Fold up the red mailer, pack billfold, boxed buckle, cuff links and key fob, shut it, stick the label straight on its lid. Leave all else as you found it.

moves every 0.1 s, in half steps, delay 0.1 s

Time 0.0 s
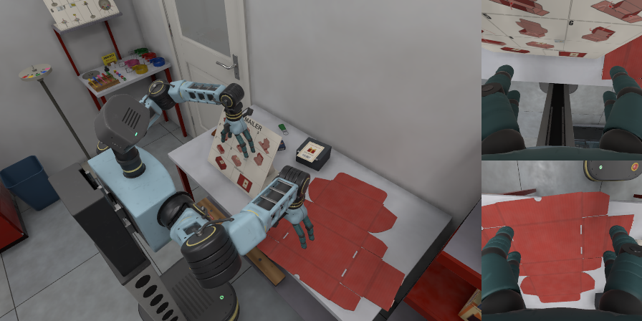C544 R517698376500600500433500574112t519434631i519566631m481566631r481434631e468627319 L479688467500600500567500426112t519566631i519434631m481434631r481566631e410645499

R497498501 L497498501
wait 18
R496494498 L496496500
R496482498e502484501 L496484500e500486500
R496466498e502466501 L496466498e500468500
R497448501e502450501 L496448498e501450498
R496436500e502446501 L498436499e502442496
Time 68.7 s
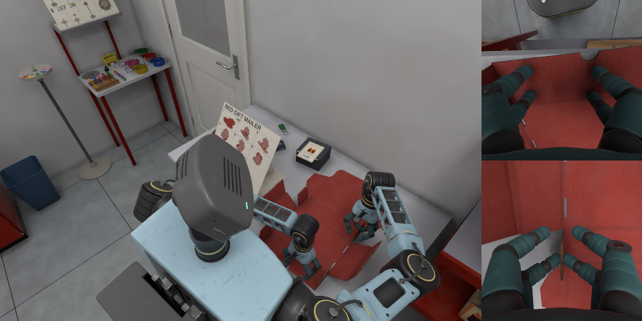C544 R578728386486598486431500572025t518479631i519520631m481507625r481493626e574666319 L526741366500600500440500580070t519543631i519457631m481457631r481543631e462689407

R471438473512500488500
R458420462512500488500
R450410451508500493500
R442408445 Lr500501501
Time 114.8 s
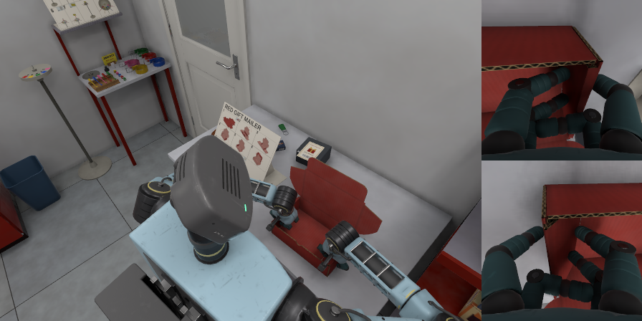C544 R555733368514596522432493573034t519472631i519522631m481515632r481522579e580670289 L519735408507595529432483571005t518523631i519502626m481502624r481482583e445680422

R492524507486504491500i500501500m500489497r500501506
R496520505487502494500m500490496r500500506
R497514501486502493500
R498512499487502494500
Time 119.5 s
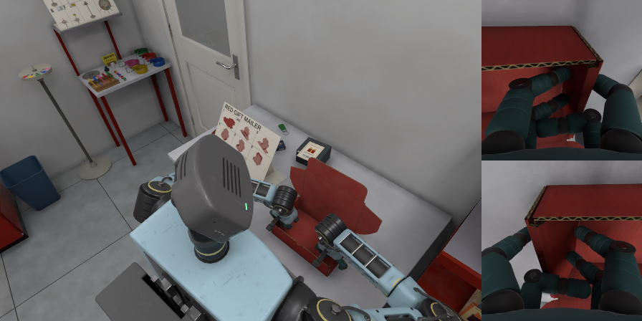C544 R554734369522597512434505575045t519462631i519523631m481514630r481519582e578674295 L518735408507595529432483571005t518523631i519503626m481502624r481482583e445680422

Rr500501506
Rm500497500r500503503
Rr500505500 Lm500503499
Rm500497499r500506499
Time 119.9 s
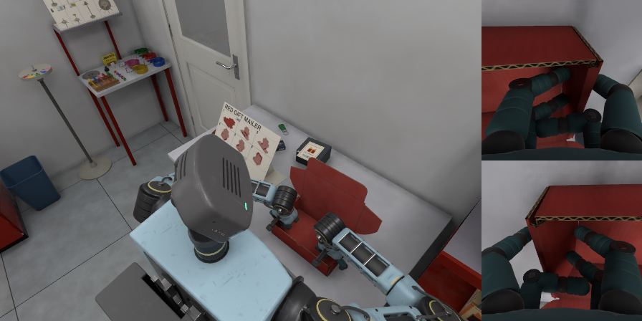C544 R554734368523597511434507575045t519462631i519523631m481513631r481521585e578674295 L518735408507595529432483571005t518523631i519503626m481502624r481482583e445680422

hold
hold
Rt500508500i500493500m500491498r500497500
Rt500519500i500485495m500485493r500495500
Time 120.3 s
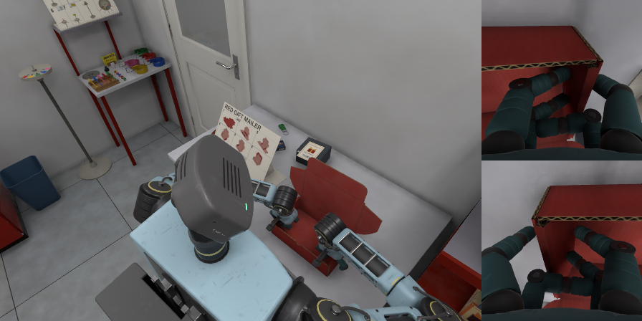C544 R555734368522597511434506575042t519463631i519522631m481513631r481523584e578674295 L519735408507595529432483571005t518523631i519503626m481502624r481482583e445680422

Rt500517500i500485495r500494501
Ri500485494m500489495r500495501
Rt500507499i500486493r500497502
Rt500510498i500486492r500500503
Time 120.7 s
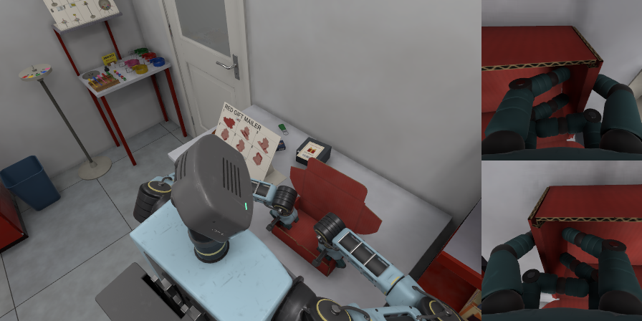C544 R554734368523597511434507575011t519477632i519504625m481503627r481517584e578674295 L519735408507595529432483571005t518523631i519503626m481502624r481482583e445680422

Rt500513497i500487492r500504502
Rt500515496i500487491r500506499
Rt500515495i500488491m500495497r500506499
hold
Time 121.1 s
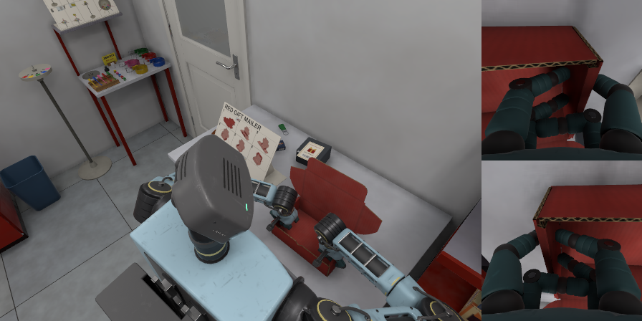C544 R555734368523597511435507575003t519480631i519499622m481502626r481520584e578674295 L519735408507595529432483571005t518524631i519503626m481502624r481482583e445680422

Rt500501499m500492496r500502501
Rm500491495r500503501
hold
Rt500504498m500491495r500504501
R499508502501498503500t500507498m500491495r500505500
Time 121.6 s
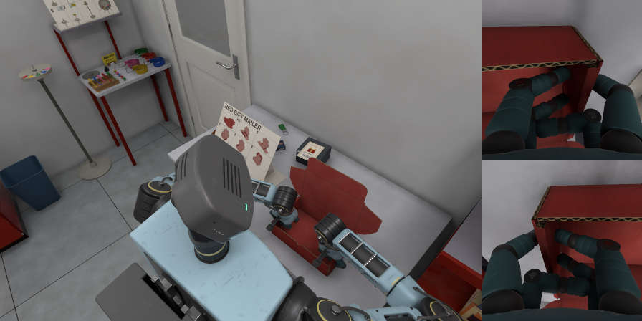C544 R555734368523597511435506575004t519478631i519498622m481500625r481520584e578674295 L519735408507595529432483571005t518523631i519503626m481502624r481482583e445680422

R500514500503498504500t500510497r500506499
R500518500505498504500
hold
Rt500504500r500500501
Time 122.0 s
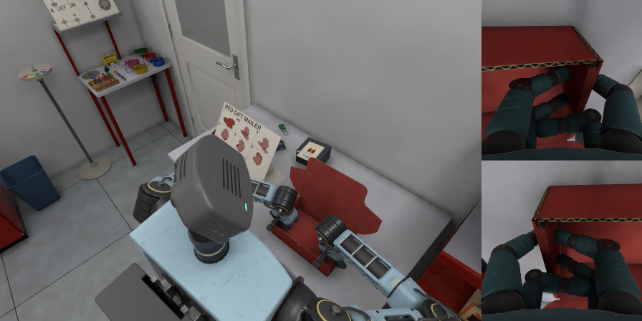C544 R555734368522597514434504575004t519478631i519498622m481500624r481521584e578673294 L518735408507595529432483571005t518523631i519503626m481502624r481482583e445680422

Rt500506501m500490495r500500502
Rt500508500m500489494r500500502
Rt500512499m500490494r500501503
Rt500515496r500502503
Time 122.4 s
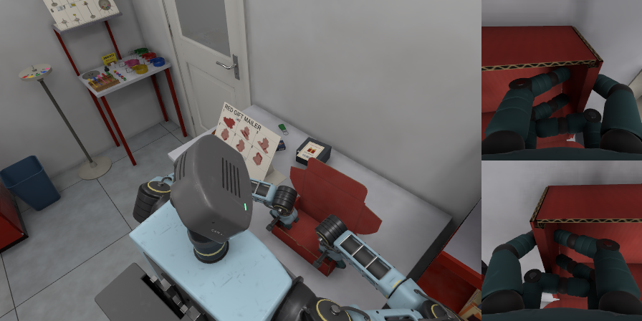C544 R554734368522597514434504575004t519477633i519497621m481498623r481520584e578674294 L518735408507595529432483571005t518523631i519503626m481502624r481482583e445680422

Rt500517494r500503502
hold
hold
R500516500500500504500t500504497r500501502
R500516500498500504500t500502498r500502500
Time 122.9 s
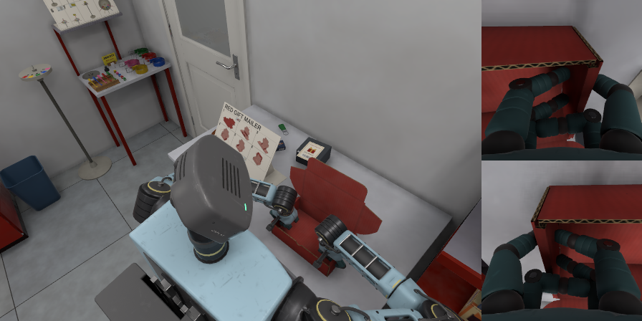C544 R555734368522597514434504575004t519478632i519498621m481499623r481520584e578674294 L518735408507595529432483571005t518523631i519503626m481502624r481482583e445680422

R500518500494502499500i500493495
R501520498488504492500t500507498
R501522498482506487500t500509498r500502500
R502524496480506486500e480528537
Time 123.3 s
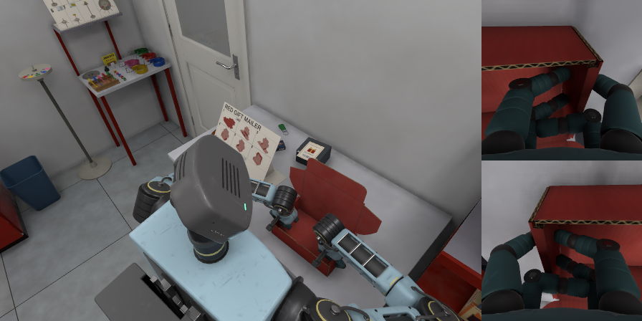C544 R555735368526596509435510575004t519478631i519498621m481499623r481519583e577674297 L518735408507595529432483571005t518523631i519503626m481502624r481482583e445680422

R503526495480506486500t500509498m500494497e477532533
R503526495480506486500e477532529
R504526493480506486500e477528529
R504524493481506489500e478524527
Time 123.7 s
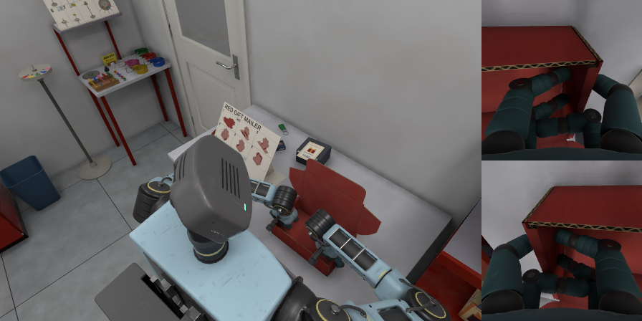C544 R555735368535594499439524576003t518480631i519499621m481500623r481518584e574678303 L518735408507595529432483571005t518523631i519502626m481502624r481482583e445681422

R506524492481506489500e479522525
R507524490481506489500e480520523
R506524492486504491500
Rt501500500
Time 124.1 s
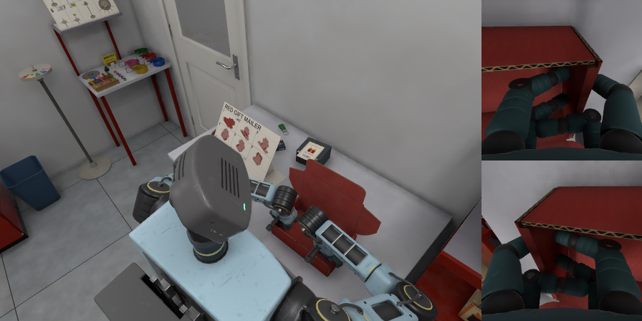C544 R555736368542590490444534575002t518480631i519499621m481499623r481518584e571681308 L518735408507595529432483571005t518523631i519502626m481502624r481482582e445681422

R505522494502500505500
R504520493507498512500
R503518495514496518500t500502499m500496498
R502518496515494519500t499504499i500496498
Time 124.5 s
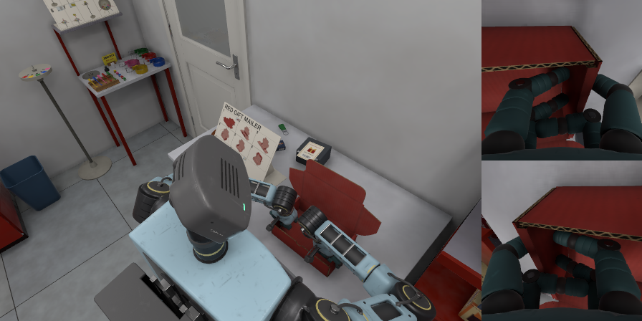C544 R555735368539592494442530576003t519478632i519498620m481499623r481519583e572681305 L518735407507595529432483571005t518523631i519502626m481502624r481482582e445681422

R503518499517494520500t499506498r500502500
R502518501517494520500
Rt500504499
Rt500507499
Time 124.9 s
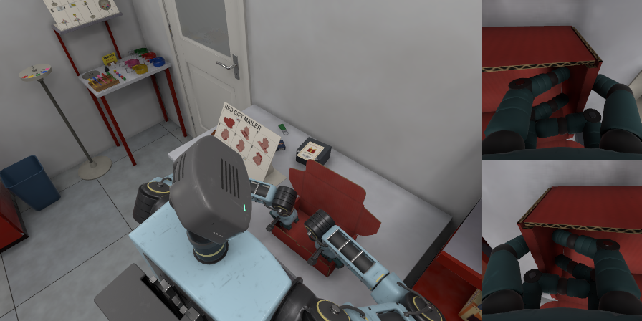C544 R554735368531595503437518576004t518476632i519497620m481498622r481520582e574680300 L518735407507595529432483571005t518523631i519502626m481502624r481482583e445681422

R503520499503500508500
Rt501509498i500497498
Rt501510498i500496498
hold
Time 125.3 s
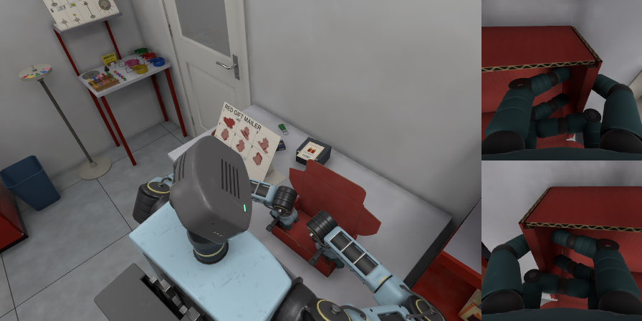C544 R554735368530595504437517575004t519476632i519496620m481498622r481520583e574680299 L518735407507595529432483571005t518523631i519502626m481502624r481482583e445681422

Lt500511500i500486505m500485506
Lt500518499i500487505
Lt500518498i500485505m500485505
Lt500506500i500488503m500488503
Lt500495501i500489502m500488502
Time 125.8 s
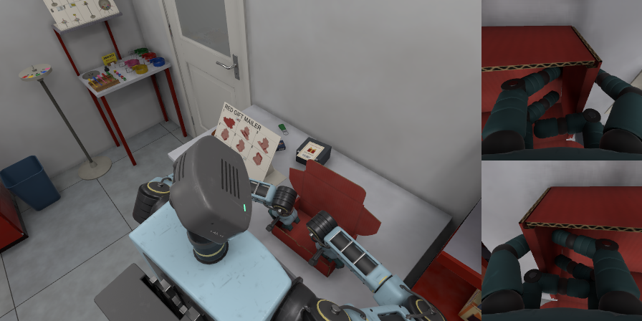C544 R554735368530595504436517575004t519476632i519496620m481498622r481520583e574680299 L518735407507595529431484571037t518540630i519487631m481486630r481481582e445681422

Lt500491501i500489501m500489501
Li500489500m500489500
Lt500496500i500491500m500491500
Li500494500
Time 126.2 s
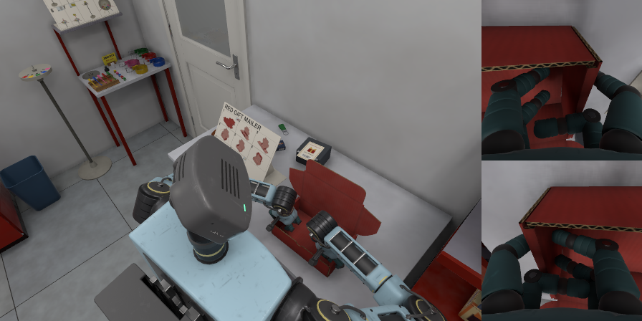C544 R554735368530595504436517575004t519476632i519496620m481498622r481520583e574680299 L518735407507595529431484571040t518531631i519475632m481474631r481481582e445681422

hold
hold
Rt500494500i500505503m500505503r500500501
Rr500500501
Ri500505503m500505503r500501500
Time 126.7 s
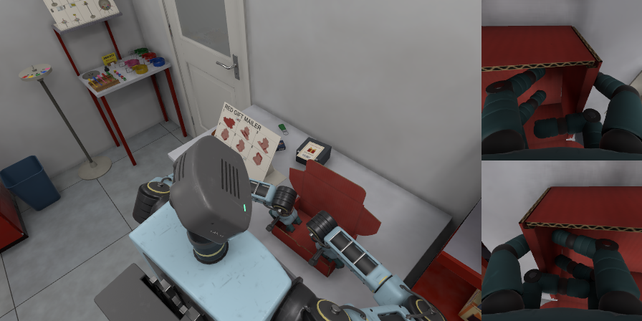C544 R554735368530595504437517575007t519474632i519498621m481500624r481519583e574680299 L518735407507595529431484571042t518530631i519472632m481471631r481481582e445681422

Rt500494500i500505503m500505503r500501500
Ri500505503m500505503
Rt500497500i500505503m500505503r500500501
Ri500505502m500506502
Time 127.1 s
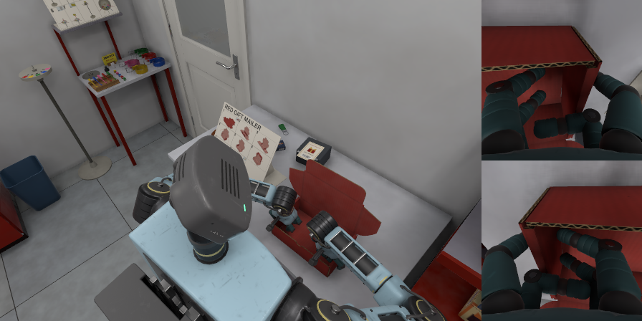C544 R554735368530595505437516576020t519468632i519503625m481506627r481520581e574680299 L518735407507595529431484571042t518530631i519472632m481471631r481481582e445681422

Ri500505502m500506502r500500501
Ri500504502m500506502
Ri500504501m500506502
Ri500504501m500505501
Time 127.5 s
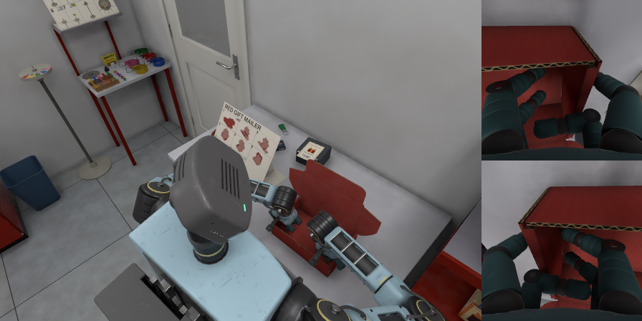C544 R554735368530595505437516576025t519467632i519508627m481513629r481519581e574680299 L518735407507595529431484571042t518530631i519472632m481471631r481481582e445681422

Rm500505501
Ri500504501m500504501
Ri500504501m500504501
R504504500i500511502m500511501 L501502503
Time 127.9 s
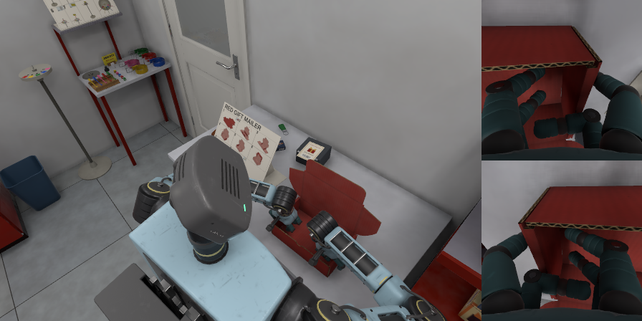C544 R554735368530595505437516576029t519467632i519512628m481518631r481519581e574680299 L518735407507595529431484571042t518530631i519472632m481471631r481481582e445681422

R504472500i500511501m500511500 L501470503
R504436500i500510501m500509500 L501436503
R501406498t500501499i500509500 L499406502i500499500
R495412496t500502499i500507501 L495412497i500499499e507466517
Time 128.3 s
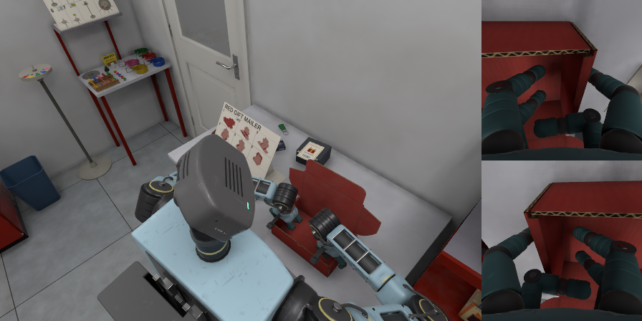C544 R555729369528596504437515576040t519467632i519523630m481528631r481520582e576678298 L519729408507596528431484571042t518530631i519472632m481471631r481481583e445678424

R495444496 L495444497i500498499
R496476498t500502500i500503501
hold
hold
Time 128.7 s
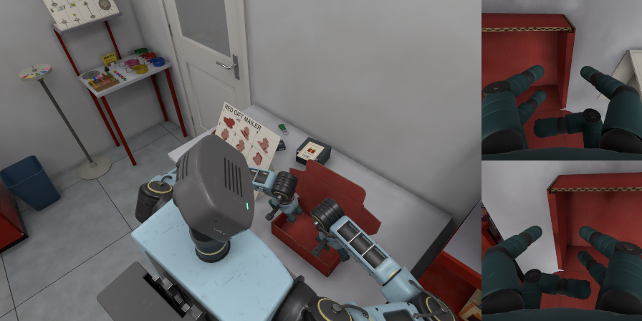C544 R555720368528596505436515576043t519470631i519529631m481529631r481520582e577676299 L518720408507596527431485571044t518530631i519471631m481471631r481481583e446675425

hold
hold
hold
hold
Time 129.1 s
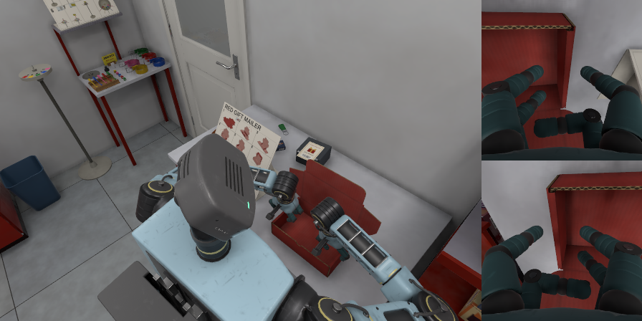C544 R555720368528596505437515576043t519470631i519529631m481529631r481520582e577676299 L519720408507596528431484571044t518530631i519470631m481471631r481481583e446675425

R497500496 L496502498
hold
hold
hold
hold
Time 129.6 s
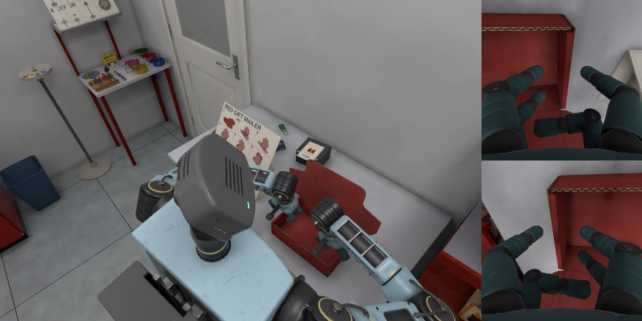C544 R555720368528596505436515576043t519470631i519529631m481529631r481520582e577676299 L518720408507596528431484571044t518530631i519470631m481471631r481481583e446675425

hold
R498490499e501486503 L498490499e500490500
R498474499e501470503 L498472499e500474500
R498454499e501454503 L498452499e500456500
R498440499e501446503 L498440499e502446501
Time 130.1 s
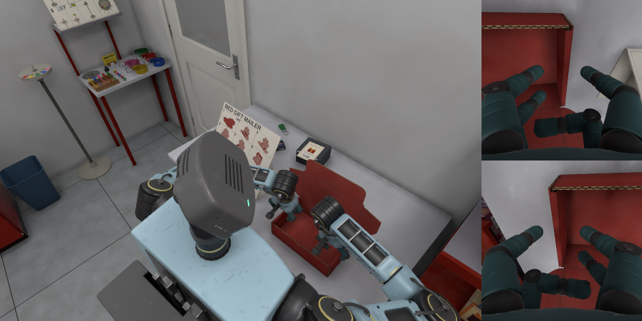C544 R555717368528596504436515576043t519470631i519529631m481529631r481520582e577672299 L518717408507596528431484571044t518530631i519470631m481471631r481481583e446672425

R498438499e501444503 L499438497e502444501
R498442499e501446503 L499442497e500446500
R498450499e499448502 L499450497e500448500
R498464499e498456499 L498464499e496456498
